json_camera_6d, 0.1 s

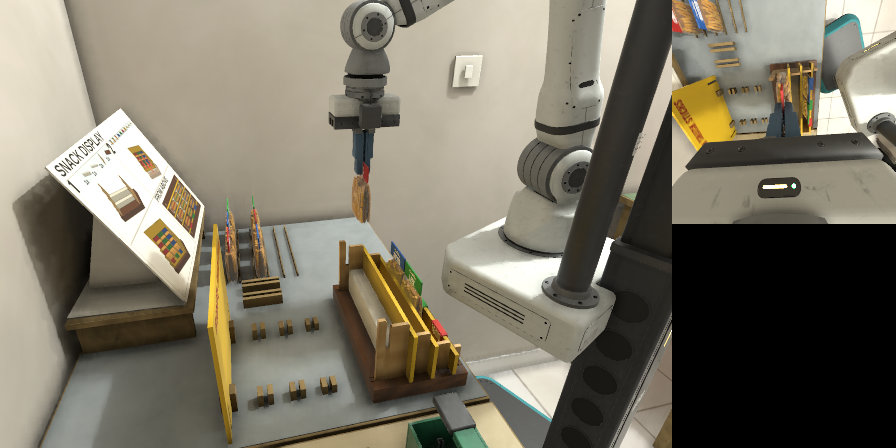R 46 -101 730, 0 89 45, 97 -10 21, 2. Base. Camera 537, 0 -89 -45
{"arm": {"position": [0.046, -0.101, 0.730], "rotation": [-0.230, -0.439, 0.869, 0.973, -0.099, 0.207], "gripper": 0.002}, "base": [0.000, 0.000, 0.000]}

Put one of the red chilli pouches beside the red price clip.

{"arm": {"position": [0.075, -0.092, 0.684], "rotation": [-0.229, -0.433, 0.872, 0.973, -0.101, 0.206], "gripper": 0.000}, "base": [0.000, 0.000, 0.000]}
